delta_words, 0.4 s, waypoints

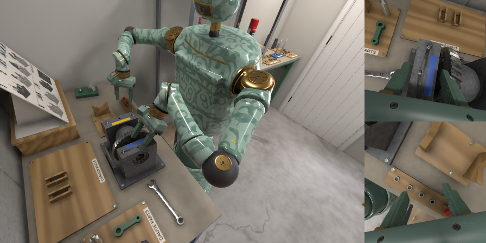R -245 558 736, -3 98 -17, -99 0 17, 60. L -108 500 415, -49 80 -34, -59 -2 81, 54. Base. Camera 1501, 8 68 73, 99 -11 0

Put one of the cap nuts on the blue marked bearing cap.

R right 0 open 1 L right 17 up 36 near 23 tipaway 4 ccw 26 tipright 4 B500500500
